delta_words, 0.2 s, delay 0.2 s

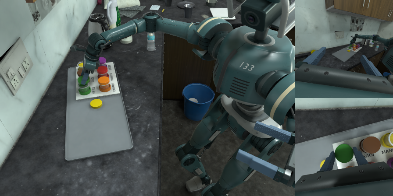R -317 695 921, -44 89 -9, -20 0 98, 56. L 224 412 318, -79 7 61, 61 16 78, 110. Base. Camera 1652, -1 67 74, 100 1 0

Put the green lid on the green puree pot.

R left 6 down 18 near 2 tipaway 0 close 2 L right 0 B500500500
